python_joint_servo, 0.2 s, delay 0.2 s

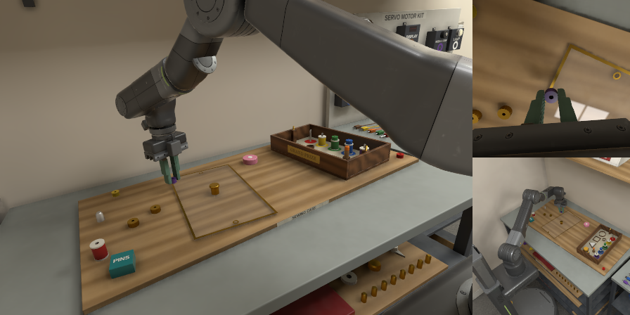R joints -25 72 38 0 71 0, 741 240 55, 0 0 -100, 42 -91 0, 20. Torso joints 522. Base. Camera 27 353 381, 85 -37 -38, -44 -90 -9
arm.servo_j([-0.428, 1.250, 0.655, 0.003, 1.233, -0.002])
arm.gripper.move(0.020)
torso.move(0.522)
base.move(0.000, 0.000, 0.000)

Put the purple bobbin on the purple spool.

arm.servo_j([-0.296, 1.097, 0.950, 0.001, 1.094, -0.134])
arm.gripper.move(0.013)
